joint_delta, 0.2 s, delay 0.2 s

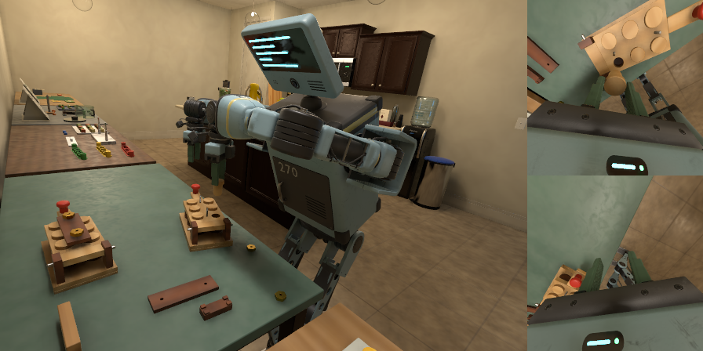R joints 126 106 -90 135 -84 101 -96, 271 -459 172, 0 0 -100, -82 -58 0, 45. L joints 127 -3 -89 94 -76 89 41, 372 -101 206, 0 1 -100, -82 -57 0, 37. Torso joints 436. Base. Camera 831 620 512, -64 -71 -31, -76 64 10

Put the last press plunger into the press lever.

R500501500500500500499500 L453482453508448452523463
